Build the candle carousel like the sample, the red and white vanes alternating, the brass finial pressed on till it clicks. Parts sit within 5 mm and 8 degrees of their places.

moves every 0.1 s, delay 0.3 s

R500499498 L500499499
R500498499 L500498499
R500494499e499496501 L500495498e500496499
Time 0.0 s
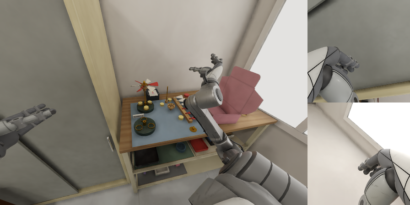C534 R563532389473488595590461521104t509490633i525612635m507613635r489613631e594624318 L418548313552493585579465449104t509510633i525388635m506387635r489387631e369610226

R500490499e499491500 L500490498e501492499
R500485498e500486499 L500486498e501488499
R500482498e500483499 L501482498e501484499
R500478498e499479501 L500478499e500479500
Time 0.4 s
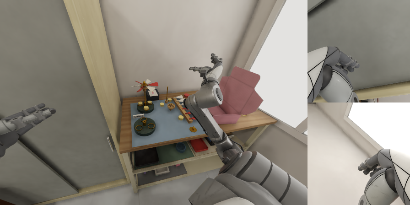C534 R563532389473488595590461521104t509490633i525612635m507613635r489613631e594624318 L418548312552493585579465449104t509510633i525388635m506387635r489387631e368610226

R500474498e499476504 L500474499e499476502
R500472498e499475506 L500473499e498474504
R500475499e499477504 L500475498e499477502
R500478499e499479501 L500478498e500480500
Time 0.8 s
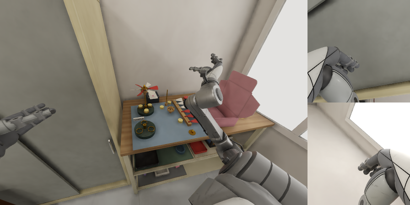C534 R563532389473488595590461521104t509490633i525612635m507613635r489613631e594624318 L418548313552493585579465449104t509510633i525388635m506387635r489387631e368611226

R500478498e499480500 L500479498e501481499
R500477498e499479500 L500478499e501480499
R500477498e499479500 L500477499e500479499
R500477499e499479501 L500477499e500479500
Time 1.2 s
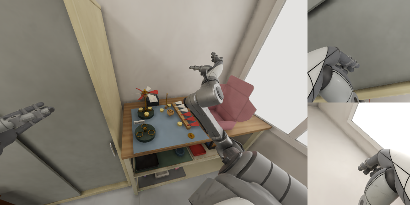C534 R563530389473488595590461521104t509490633i525612635m507613635r489613631e594623319 L418547312552493585579465449104t509510633i525388635m506387635r489387631e368609227

R500478499e499479500 L500478498e500480499
R500478498e499479500 L500478498e500480499
R500478498e499480500 L500479498e501480499
R500477498e499479501 L500478498e500479500
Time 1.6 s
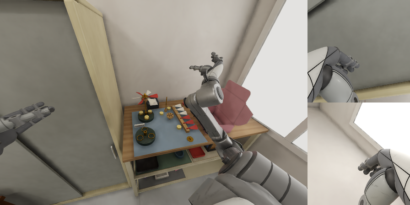C534 R563530389473488595590461521104t509490633i525612635m507613635r489613631e594623319 L418547313552493585579465449104t509510633i525388635m506387635r489387631e368609227

R500478498e500480500 L500479499e501480499
R500478498e500479500 L500478499e501480500
R500477499e499479501 L500477498e500479500
R500477499e499478501 L500477498e500479500
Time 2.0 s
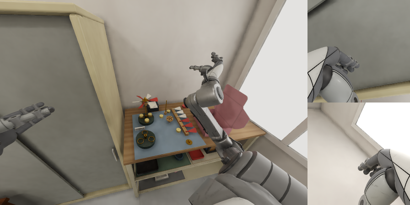C534 R563530389473488595590461521104t509490633i525612635m507613635r489613631e594623319 L418547312552493585579465449104t509510633i525388635m506387635r489387631e368609227

R500478498e499479500 L500478498e500480499
R500478498e499480500 L500479498e501480499
R500477498e499479501 L500478498e500480500
R500479498e499480500 L500479499e501481499
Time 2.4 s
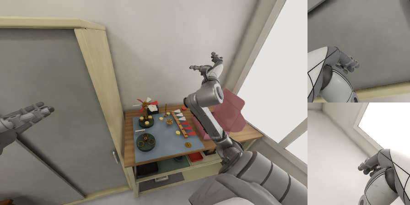C534 R563530389473488595590461521104t509490633i525612635m507613635r489613631e594623319 L418547312552493585579465449104t509510633i525388635m506387635r489387631e368609227

R500479498e499480500 L500479499e501480499
R500478498e499479500 L500479498e501480499
R500477498e500478500 L501478498e500479500
R500479498e500480499 L501479498e501481499
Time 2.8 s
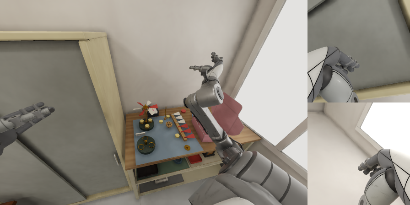C534 R563531389473488595590461521104t509490633i525612635m507613635r489613631e594623319 L418547312552493585579465449104t509510633i525388635m506387635r489387631e368610227

R500482498e499482496 L500482498e502484496
R500487499e499487495 L500487498e503489495
R500492498e499493498 L500492498e502494497
hold
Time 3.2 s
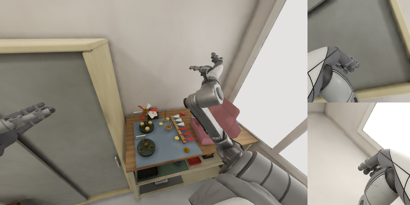C534 R563531389473488595590461521104t509490633i525612635m507613635r489613631e594624319 L418547312552493585579465449104t509510633i525388635m506387635r489387631e368610227

R500498499
hold
hold
hold
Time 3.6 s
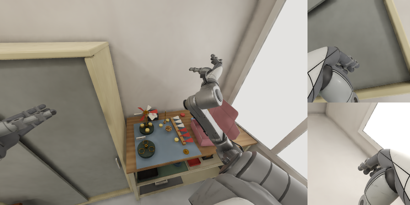C534 R563533389473488595590461521104t509490633i525612635m507613635r489613631e594624317 L418549312552493585579465449104t509510633i525388635m506387635r489387631e369610226

L500499498
L499505498499500499500
L498517498497500496500
L497532497494499491500
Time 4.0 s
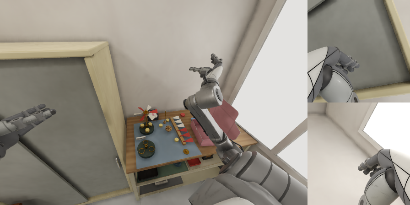C534 R563532389473488595590461521104t509490633i525612635m507613635r489613631e594624317 L418549312552493585579465449104t509510633i525388635m506387635r489387631e369610226

L497547494491499487500e521533473
L498558491489498485500e527539465
L500565487487497483500e532540459
L503566483487497482500e536536456
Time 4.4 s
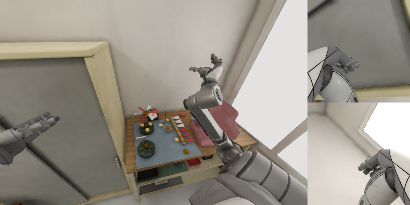C534 R563532389473488595590461521104t509490633i525612635m507613635r489613631e594624317 L417559312551494586575455452104t509510633i525388635m506387635r489387631e371615221

L505564480487497482500e537532455
L506555479488496485500e535524459
L507544481490497487500e530517466
L506530486493498491500
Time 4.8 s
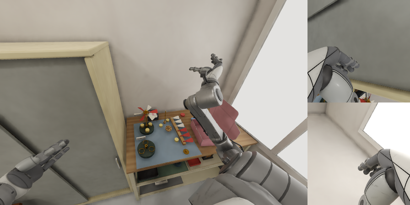C534 R563532389473488595590461521104t509490633i525612635m507613635r489613631e594624317 L417586307546497589562430465104t509510633i525388635m506387635r489387631e385632204

L503516491496498495500
L501505496
hold
hold
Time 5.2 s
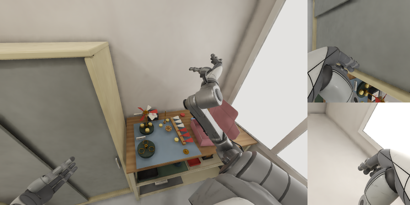C534 R563532389473488595590461521104t509490633i525612635m507613635r489613631e594624318 L419604301542501591550417477104t509510633i525388635m506387635r489387631e398640189

hold
L500499498
hold
B500496500
B501485500
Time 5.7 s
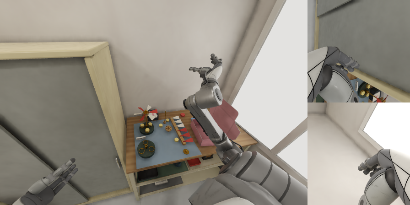C534 R563532389473488595590461521104t509490633i525612635m507613635r489613631e594624318 L420604300542501591550416478104t509510633i525388635m506387635r489387631e399641187

B503471500
B505459500
B505450501
B506444501
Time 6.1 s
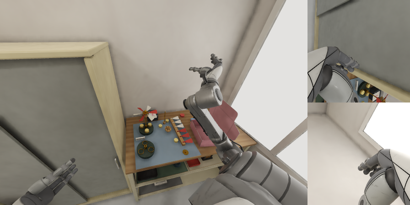C533 R563531390473488595590461520104t509490633i525612635m507613635r489613631e595624318 L420605301542501591549416478104t509510633i525388635m506387635r489387631e400641188

B506441501
B506442500
B505447500
B504455500
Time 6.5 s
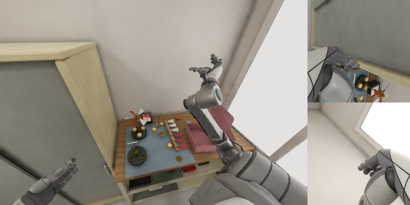C534 R563533390473488596590462521104t509490633i525612635m507613635r489613631e591624315 L420604300542501591550416478104t509510633i525388635m506387635r489387631e396641185

B503465500
B502477500
B501490500
hold
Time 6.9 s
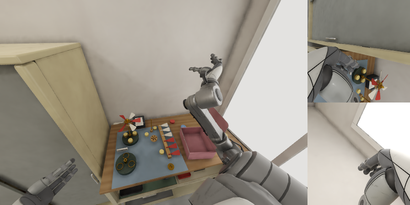C534 R563533389473488595590462521104t509490633i525612635m507613635r489613631e591624316 L419604300542501591550416478104t509510633i525388635m506387635r489387631e396640185

hold
Rm500499500 B500499500
Ri497500500m499484499r500491501
Ri494500500m498457486r499460495
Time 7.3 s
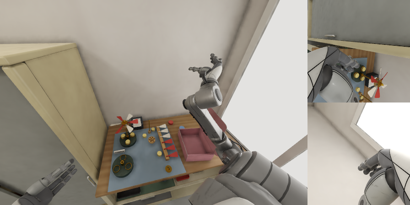C534 R562532389473488595590461521104t509490633i525612635m507613635r489613631e594623318 L419604300542501591550416478104t509510633i525388635m506387635r489387631e398640186

Ri493500499m499442461r500434467
Ri495500499m501455450r500445446
Rm502480462r502474452
Rm501495483r501496473
